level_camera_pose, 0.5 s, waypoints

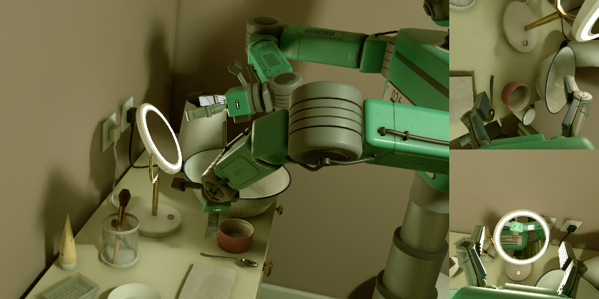R -22 448 1178, -94 32 15, 19 9 98, 116. L 32 651 1086, -11 74 66, -14 -67 73, 116. Camera 775, 5 42 91, 99 -11 0
R494612545406532515519509598116 L508663521489574566486433573116

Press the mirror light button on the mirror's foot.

done
